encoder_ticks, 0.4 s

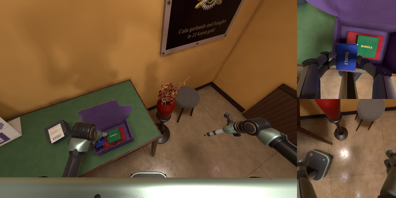R joints -25 60 105 60 -52 78, 407 -434 134, 34 15 -93, 41 -91 0, 126, tips 0 -96 131, 12 95 133, -12 95 133. L joints -20 11 126 3 -98 124, 335 296 131, 14 12 -98, 48 -87 -4, 47, tips 0 32 145, 12 -31 146, -12 -32 146. Torso joints 883. Base. Head 0 53. Camera 125 -2 817, 60 0 -80, 0 -100 0
1769,2736,3248,2733,1454,2933,126,0,-96,131,12,95,133,-12,95,133,1821,2175,3479,2081,937,3458,47,0,32,145,12,-31,146,-12,-32,146,883,0,0,2048,2049,2650

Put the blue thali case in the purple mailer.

1765,2740,3250,2734,1459,2936,126,0,-96,131,12,95,133,-12,96,132,1948,2029,3357,1993,923,3329,32,0,15,141,12,-17,144,-12,-17,143,883,0,0,2048,2049,2650
